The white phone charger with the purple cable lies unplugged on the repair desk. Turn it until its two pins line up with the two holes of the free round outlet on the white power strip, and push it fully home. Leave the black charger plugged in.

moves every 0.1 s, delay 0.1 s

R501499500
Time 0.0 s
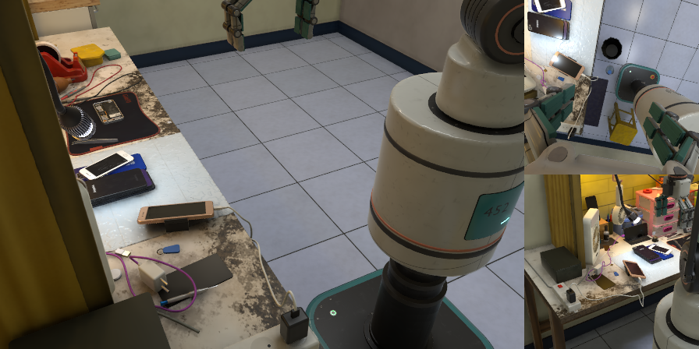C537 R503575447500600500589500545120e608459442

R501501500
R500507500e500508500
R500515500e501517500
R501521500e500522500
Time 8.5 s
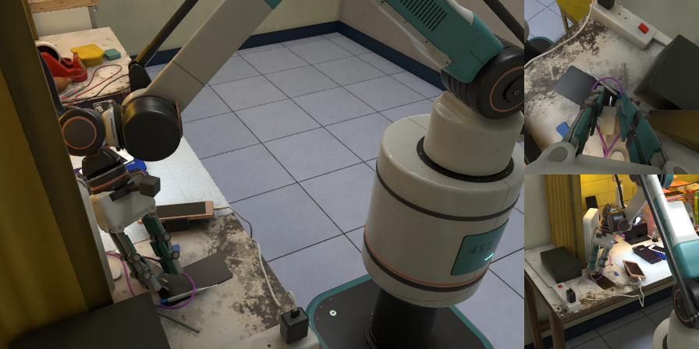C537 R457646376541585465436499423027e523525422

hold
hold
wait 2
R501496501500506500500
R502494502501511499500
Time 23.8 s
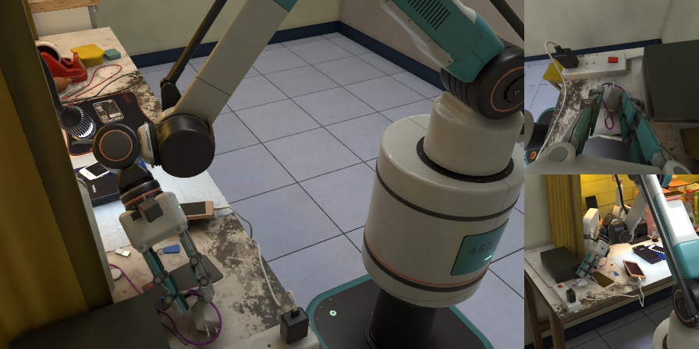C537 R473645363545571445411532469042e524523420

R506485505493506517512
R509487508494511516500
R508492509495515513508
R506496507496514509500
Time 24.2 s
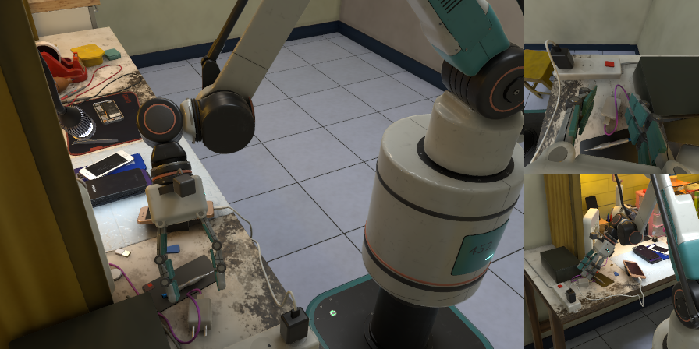C537 R475640366520572434403508479064e534512425

R505498505497510505500
R503499503499505502500
R501498501500502501500
hold
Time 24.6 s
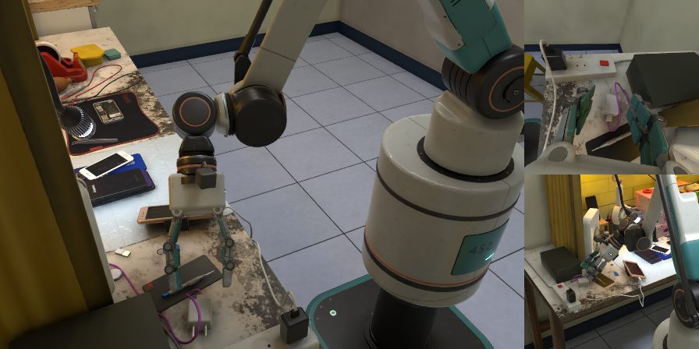C537 R477639367507571430400500491066e538508427

R501499500
hold
hold
R500503501497500500500
R499508502494500500495
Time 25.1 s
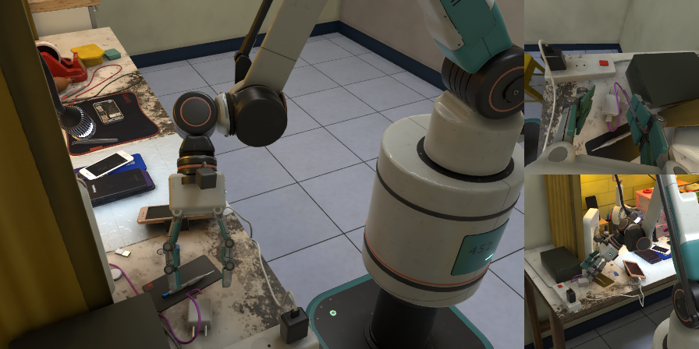C537 R477639367506570429400500491066e539508427

R497513504492501499500
R496516504490501499494
R497517503491501499500
R499514502494500500500
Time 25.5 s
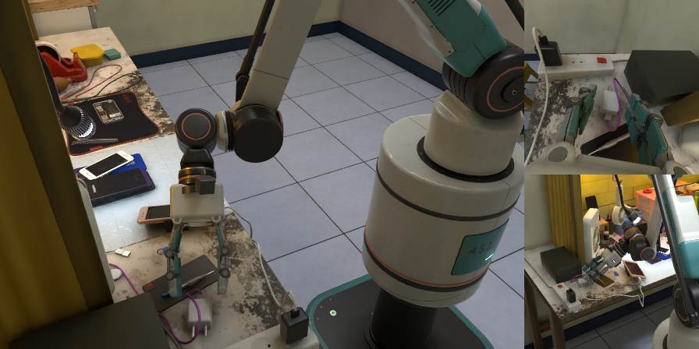C537 R475646369506560421400500493060e530515429

R501509500497500500500
R502505499
R501502500
hold
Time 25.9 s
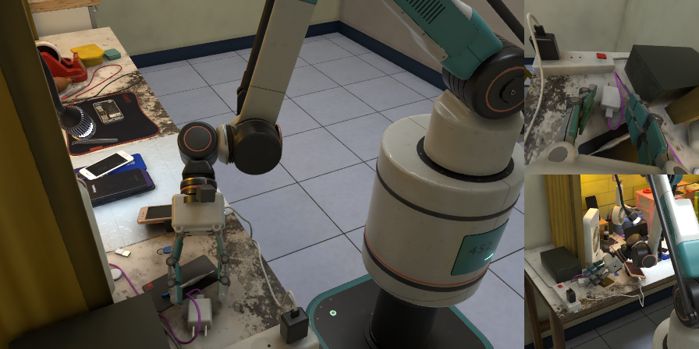C537 R475650368506557418400500493060e524522429

R501499500500500500460
R501499500500500500460
R501499500500500500460
hold
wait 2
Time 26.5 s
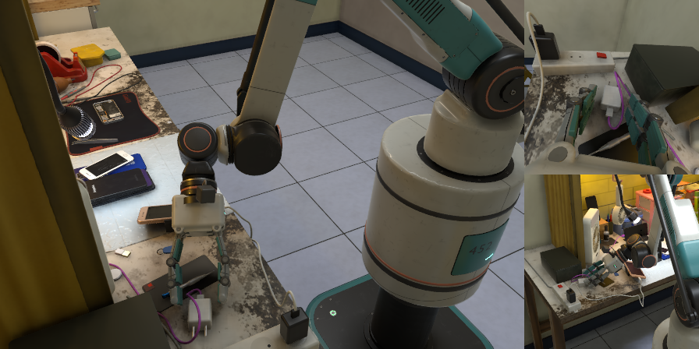C537 R475650369506557418400500493059e524522429

R500498500500500500460
R500498500500500500465
R501499500
hold
hold
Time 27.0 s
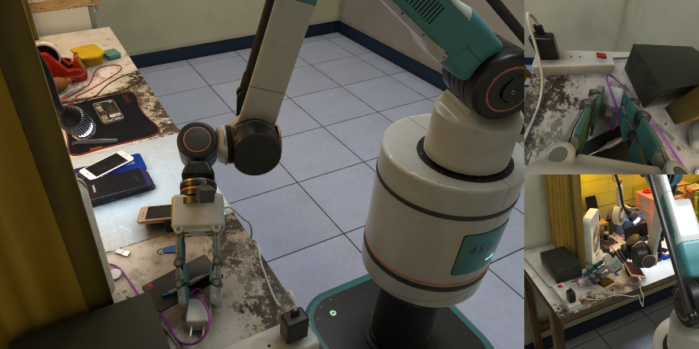C537 R475650369506557418400501493035e524522429

R502493500500497503500
R502488500501494507500
R504482499501490512500
R505478497500486517500
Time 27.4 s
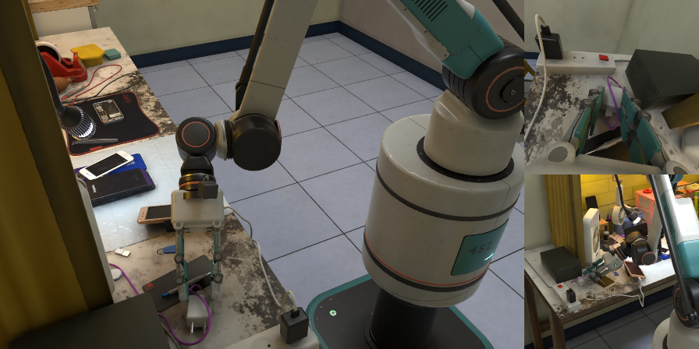C537 R475647369507558419401493487034e525520429

R505481496499481521500
R505487495499478524500
R505490495499477525500
R505490495499476525500
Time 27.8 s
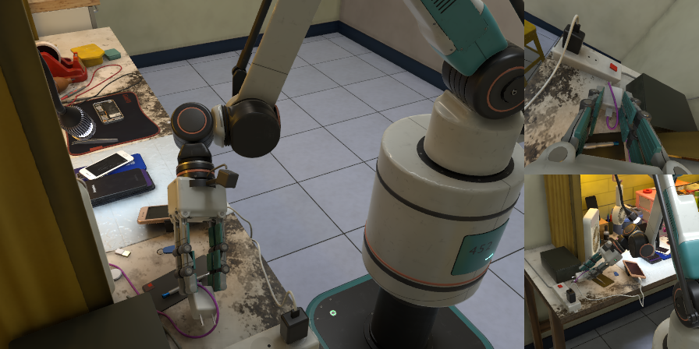C537 R477640367511560421417462459035e531514429

R506491495499476525500
R505491495499476525500
R505491495499476525500
R505491495499476525500
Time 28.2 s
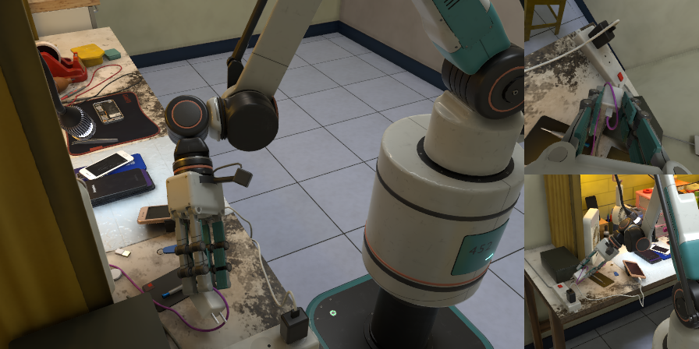C537 R479637364516565425457437436035e536510427

R506491495499476525500
R507491494498475525500
R508493494498475524500
R508494493497474523500
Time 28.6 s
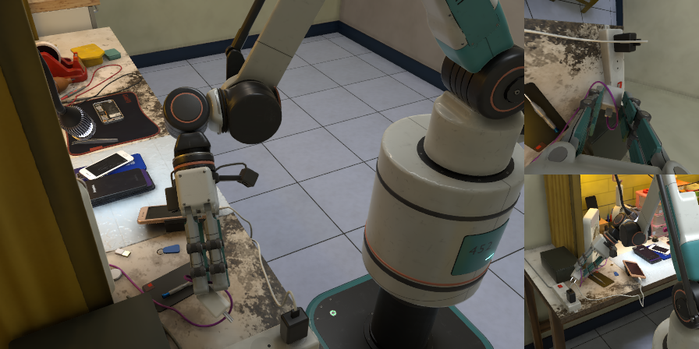C537 R482633362518569430509428431035e541506426

R510495492496473522500
R511496492496473521500
R512496492496473521500
R512496492496472521500
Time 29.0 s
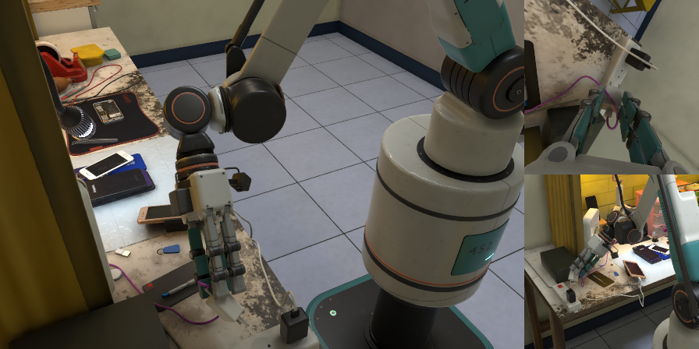C537 R486632358522572435557436449035e544505424

R512497492496472521500
R512497491496472521500
R512496492496472521500
R512496492496472520500
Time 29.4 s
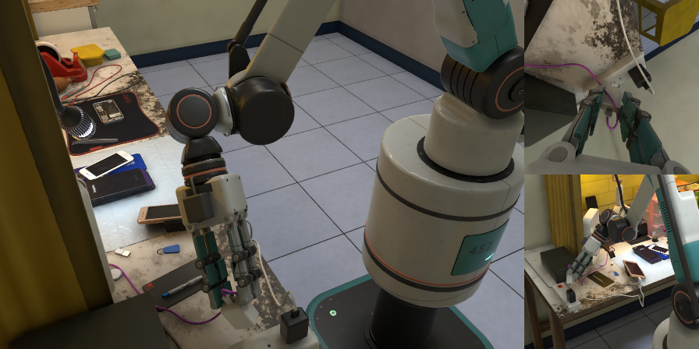C537 R491631354525576440589458485035e547503421

R512497492496473520500
R511499492496474519500
R510501494496476517500
R509503495496478514500
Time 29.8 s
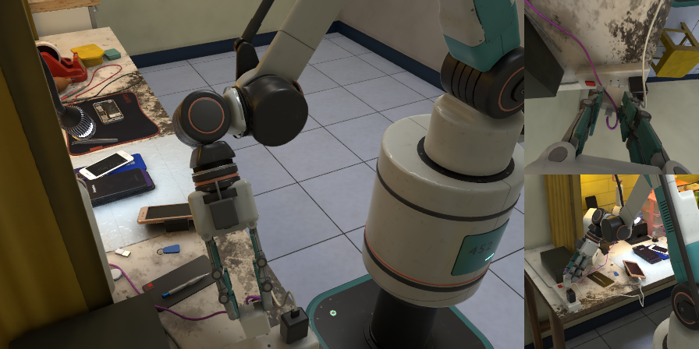C537 R496631351526580446596486525035e552501419

R508503497497484509500
R505502498498490505500
R503500499499495503500
hold
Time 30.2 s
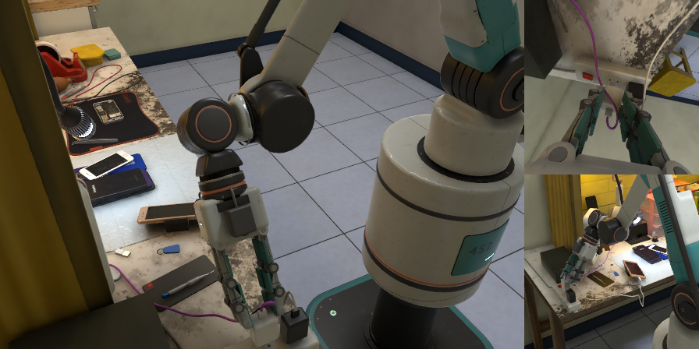C537 R499633349527582449589499545035e552501417

hold
hold
hold
hold
R500499501499500501500
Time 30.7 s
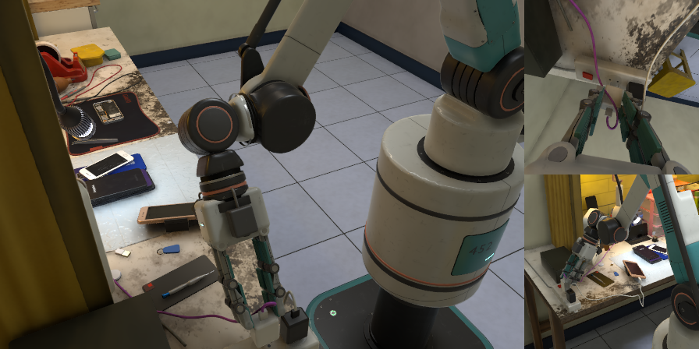C537 R499633349527582449589500546035e552501417

R500500501499500502500
R500501502499501503500
R501502501498501504500
R501504501
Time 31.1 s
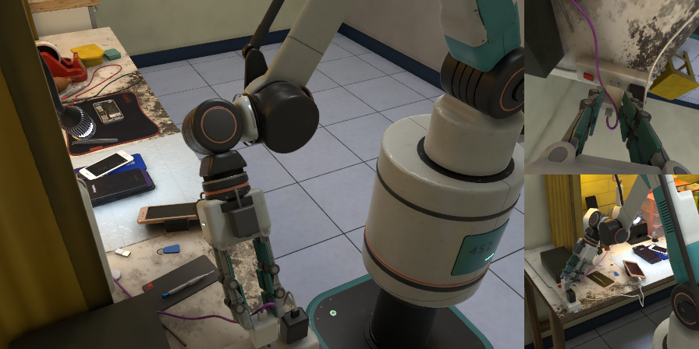C537 R498633349523582447589504545035e553501417

R501507501
R500508501
R500507501
R500507501
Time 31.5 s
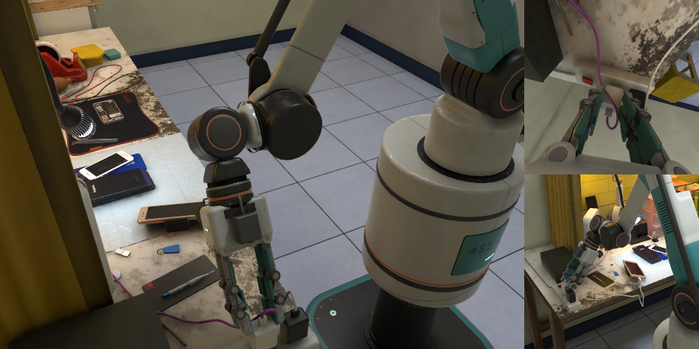C537 R498637349522582446589505545035e551502417

R501507501
R501506500
R501508500
R500509501
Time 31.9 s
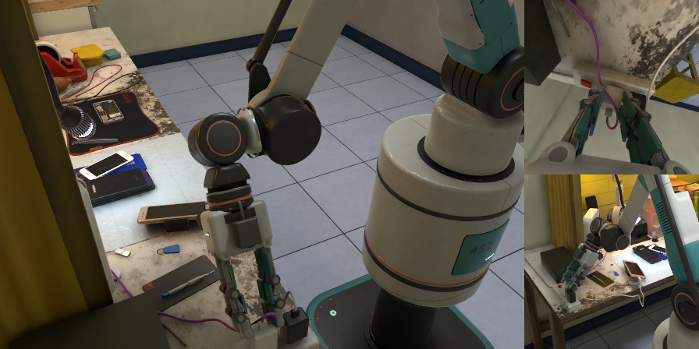C537 R499639349522581446589505545035e549503416

R500510501
hold
R500510502
hold
hold
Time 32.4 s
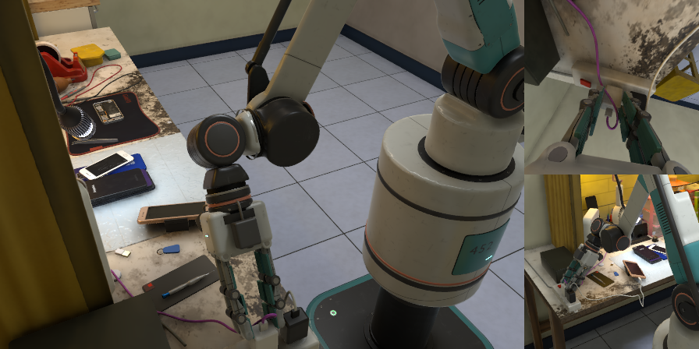C537 R499639349524580445589505545035e548504416

R500508502503500502500
R500506501
R500503501
R500499501
R500497501
R500496501
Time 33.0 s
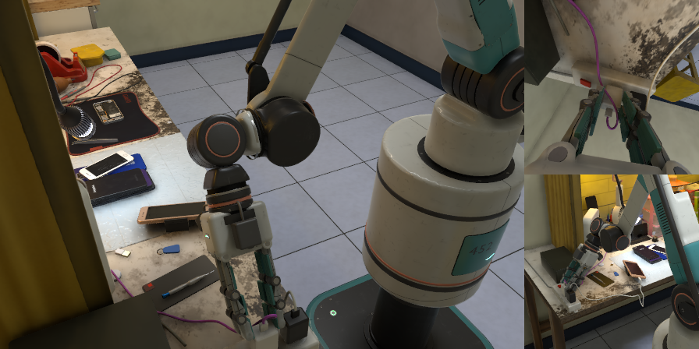C537 R499639349523581446589505545035e549504416

hold
hold
R500497501500500501510
R500498501500500501509
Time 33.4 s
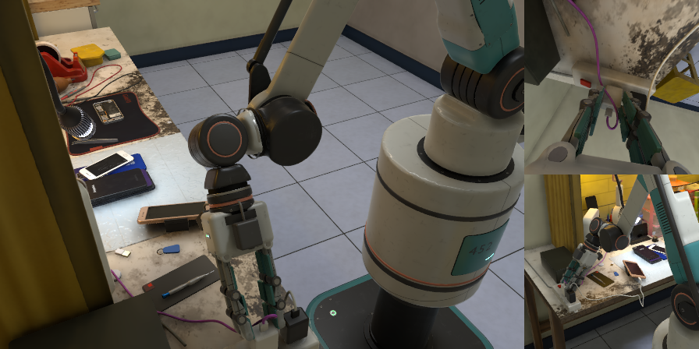C537 R499639349522581446589505545035e549503416

hold
R500498501
R500499501
hold
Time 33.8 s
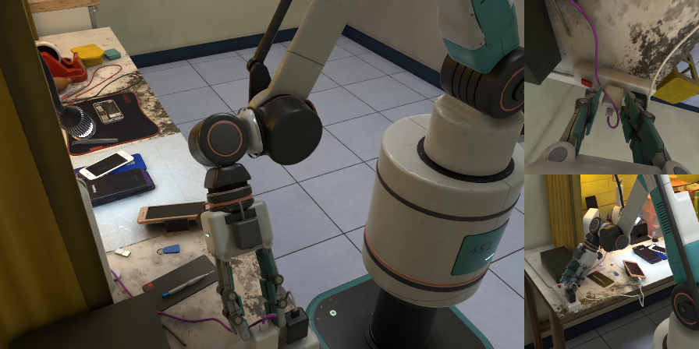C537 R499638349522582447589506545043e550503416

hold
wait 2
R500498502
R498496505
R496491509
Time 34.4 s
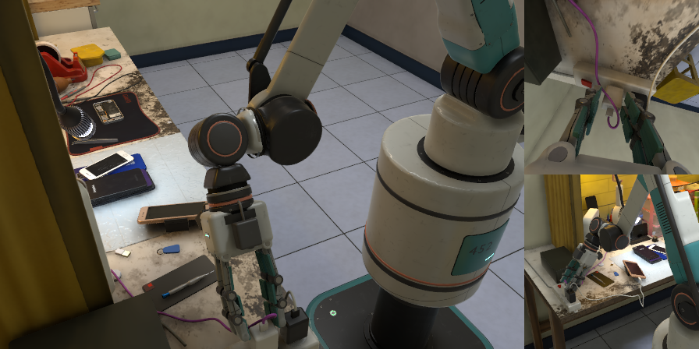C537 R498638349522582447589506545043e550503416

R495486512500500500503
R494478514
R491471514500500500513
R490468513
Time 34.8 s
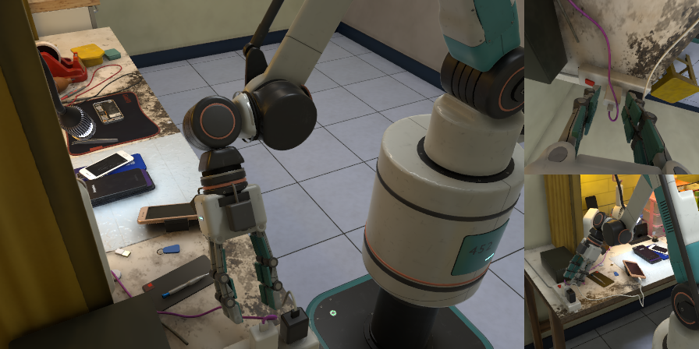C537 R496633354522582447589506545047e553500420

R490469512500500500505
R492476509
R495484505
R498492502
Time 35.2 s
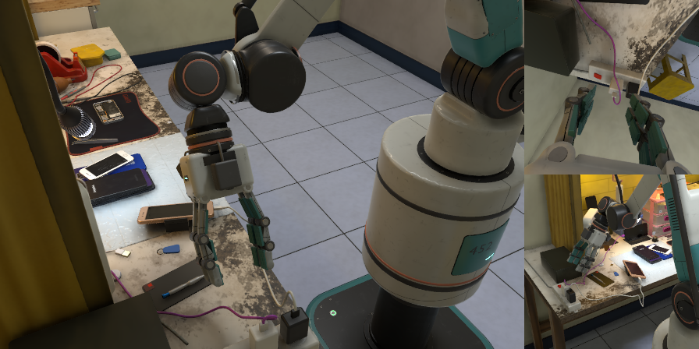C537 R491620359522582447589505545063e559495425

hold
hold
hold
hold
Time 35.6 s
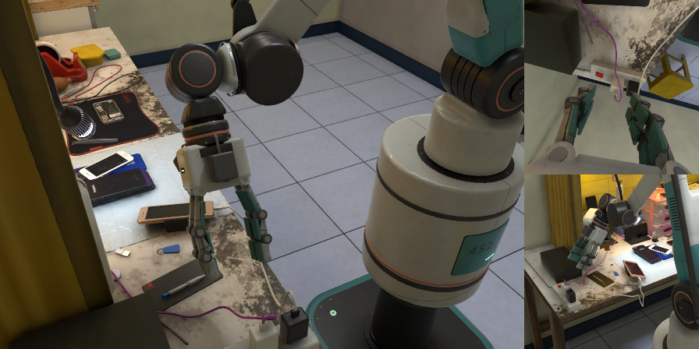C537 R491619359522582447589505545063e560495426

hold
hold
hold
hold
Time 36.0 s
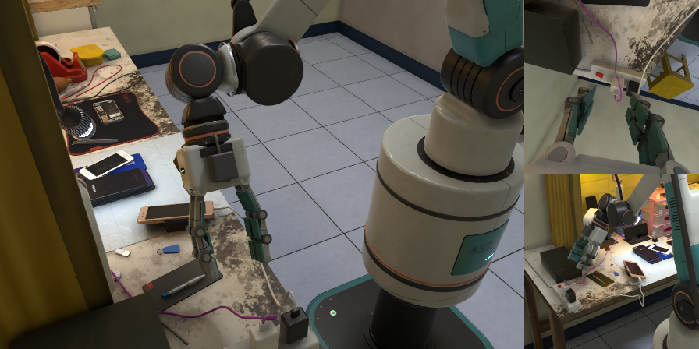C537 R491619359522582447589505545063e560495426

hold
hold
hold
hold
